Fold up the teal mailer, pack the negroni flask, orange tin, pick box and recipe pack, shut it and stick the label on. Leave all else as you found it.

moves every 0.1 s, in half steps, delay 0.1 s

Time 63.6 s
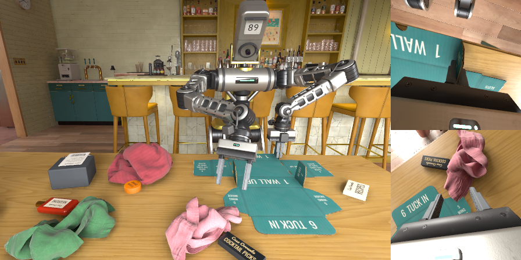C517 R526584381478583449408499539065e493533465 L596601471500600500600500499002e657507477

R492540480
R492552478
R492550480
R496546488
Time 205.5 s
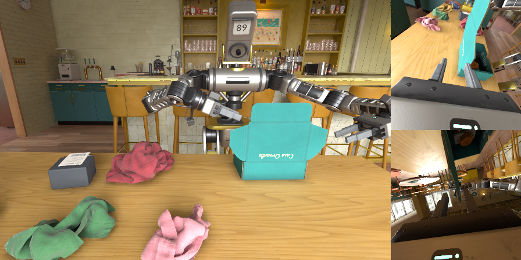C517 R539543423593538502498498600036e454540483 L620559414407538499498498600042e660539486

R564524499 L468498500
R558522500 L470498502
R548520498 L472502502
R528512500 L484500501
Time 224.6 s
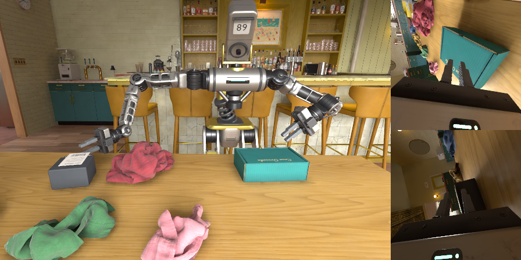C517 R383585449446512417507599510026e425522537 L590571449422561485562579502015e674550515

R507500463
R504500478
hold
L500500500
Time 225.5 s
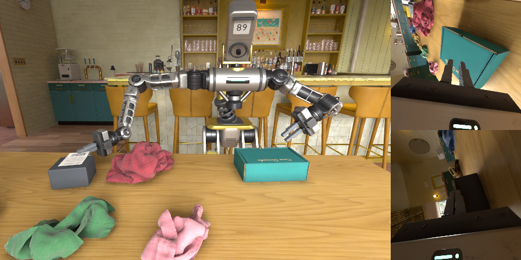C517 R384584443446511417505599510001e425523533 L590571449422561485562579502015e674550515

hold
hold
hold
R500506500
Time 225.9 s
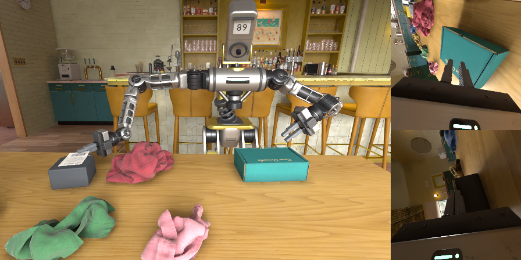C517 R384584443446510417504600509000e425523533 L590571449422561485562579502015e674550515

hold
hold
R500488506
R503468512
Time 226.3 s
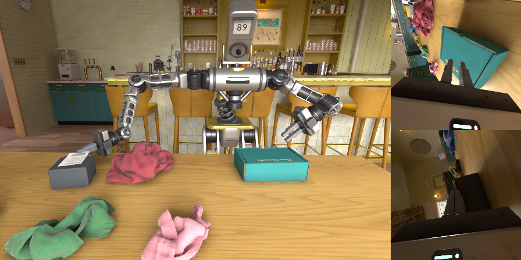C517 R384584443446510417506599509000e425523533 L590571449422561485562579502015e674550515

R504450522
R502444528
R501442534e507478570 Le500500500
R501442536
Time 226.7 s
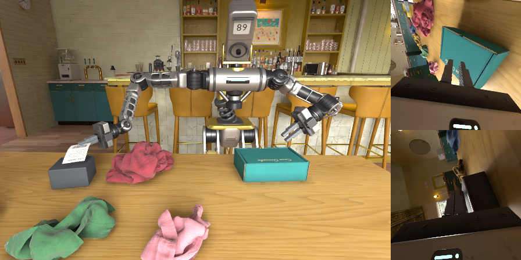C517 R385574448446512417507599510000e425519549 L590571449422561485562579502015e674550515

R500462524
hold
hold
hold
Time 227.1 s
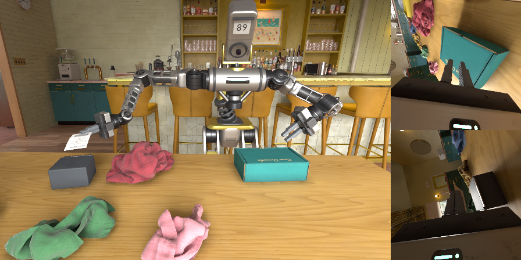C517 R385567452446512417507599510000e427517554 L590571449422561485562579502015e674550515

R538494497500492500500 L498500500496510494500
R578486492500482500500 L494500498491520489500
R607480488500474500500 L492500499489528485500
R627478486500470500500e508496527 L490500499489532483500
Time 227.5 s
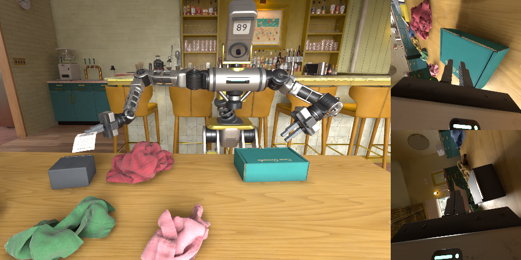C517 R396565451453512412506599511000e427515558 L589571449424565490565575492015e671551510

R639480486500466500500e506496524 L490498497487534481500
R641482485500466500500e503496512 L490498497486536479505
R639488486500466500500e500498496 L490498497486536479500
R641498485500466500500e495504486 L490502497487534481500
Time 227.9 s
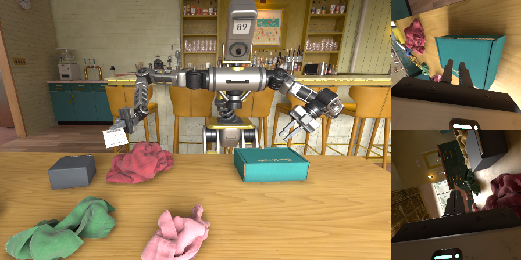C517 R422561449473512405503599512000e428515560 L587570448432573500570565470020e667551503

R643500487498464500500 L492500497485534481500
R643500487500466500500 L492498497484536479500
R641502487500466500500 L492498497486536479500
R642504489500466500500 L492498495487534481504
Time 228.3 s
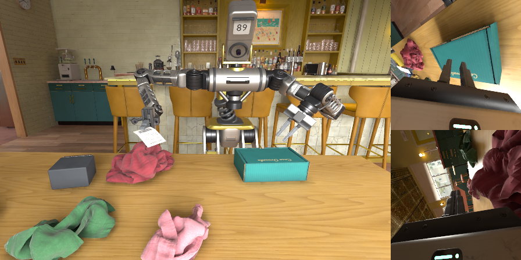C517 R453561446497512401500599512000e427516555 L585571448445583508567550445020e661550493

R642506489500466500500 L494498494487534481500
R640510492500466500500 L492498495487534481500
R640512492500466500500 L492498495486536479500
R640512492500466500500 L492498495486536479500
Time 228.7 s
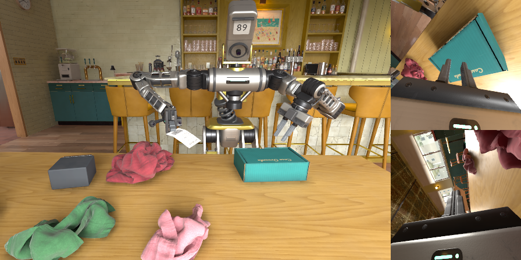C517 R483563444522512403497599512000e425520539 L583570447460591512556534425024e655547485

R640512492500466500500e518532392 L493498492487534481500e480464469
R640514494500466500500e530528387 L493498492487534481506e486456471
R640512494500466500500e542528387 L493496492487536481500e486452473
R638514494502466500500e552530392 L491496493487536481500e480458475
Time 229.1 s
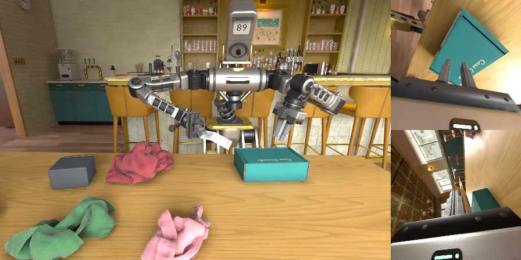C517 R514565442546512412494599510000e429527516 L582570445478597510538518409030e650540478

R638512494500466500500e561526397 L491496491487534481500e480456477
R634512496500468500500 L493498492487532481500e478464480
R614512497500472500500 L495496492489528485500e483474485
R586508498500478500500 L494498494491522489500e487476489
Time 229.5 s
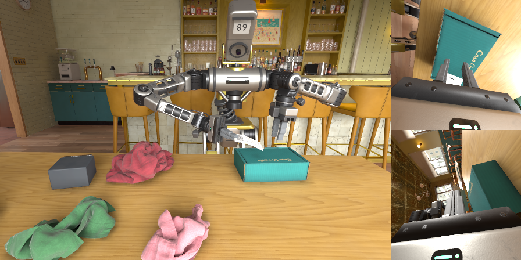C517 R547568440568512428492599509000e445535489 L580569443496600503512503401030e645530473

R546504499502488500500 L496498496
L498498500498504498500
R500500502
L500500500
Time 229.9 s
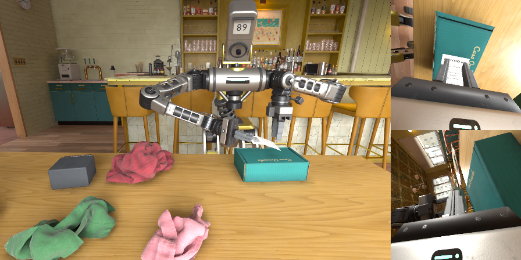C517 R556569440573512433491599509000e449535486 L579568443500600500504500400030e644528472

hold
hold
hold
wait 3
R496518500500498500500 L496510500
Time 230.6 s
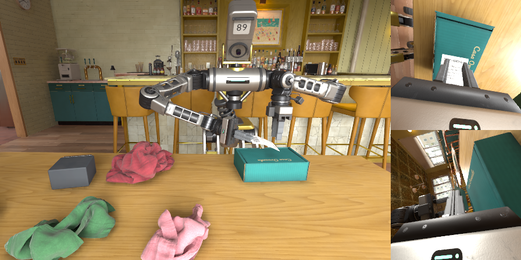C517 R555569440573513433491599509000e449535486 L579569443500600500504500400030e644528472

R492536499 L490522501500498500500
R490538499 L484530501
R492532501 L484532499
R490530499 L486528499
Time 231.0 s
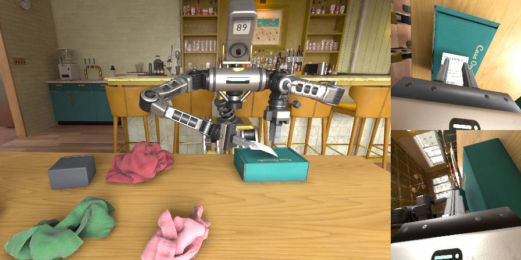C517 R554576440574512434491599509000e449538487 L577573443500600500505500400030e643530471

R490528499500498500500 L488526501
R494516500 L492538501500498500500
L496548500
R500500500 L498546500
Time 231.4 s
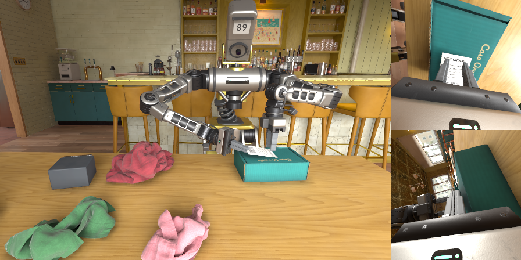C517 R552580440574512434491599508000e448541489 L575581443500600500506500400030e641533471

L498534500
L500520500
hold
hold
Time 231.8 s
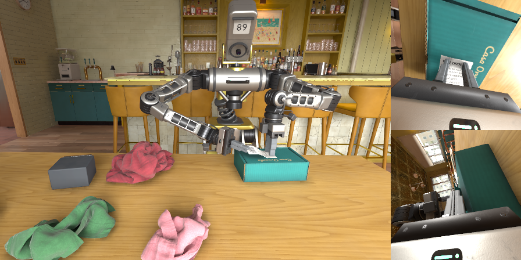C517 R553580440574512434491599507000e448541489 L575585443500600500506500400031e640536472

R500502498502500500514 L500518500
hold
hold
hold
